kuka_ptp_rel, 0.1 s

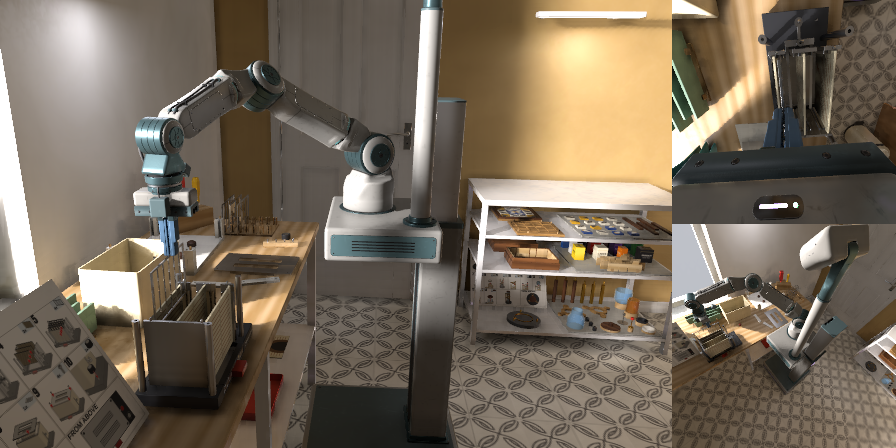R joints -32 57 43 64 -37 72 -18, 455 516 269, -1 0 -100, -100 0 1, 2. Torso joints 599. Base. Camera 74 1491 623, 5 -96 -29, -100 -6 1

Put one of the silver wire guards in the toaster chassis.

PTP_REL {A1 0.01, A2 0.64, A3 -0.35, A4 0.37, A5 -0.27, A6 -0.95, A7 0.09}
GRIP(0.2)
